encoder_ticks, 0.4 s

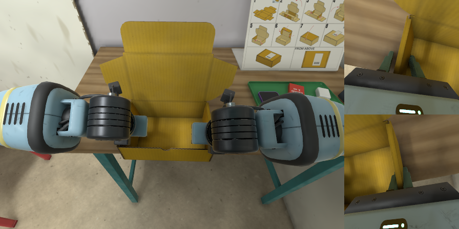R joints 105 33 -85 129 47 -97 93, 466 -103 847, 50 -1 -86, -2 -100 0, 9. L joints 110 34 -89 125 49 -95 88, 488 122 849, 50 8 -86, 1 -100 -8, 43. Torso joints 355. Base. Head 0 50. Camera 208 0 1251, 64 0 -77, 0 -100 0
3241,2424,1076,3513,2580,942,3102,9,3295,2438,1032,3472,2609,963,3052,43,355,0,0,2048,2047,2617

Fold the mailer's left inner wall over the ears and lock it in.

3235,2426,1068,3510,2569,950,3101,7,3282,2485,1055,3491,2611,1020,3036,32,355,0,0,2048,2046,2617
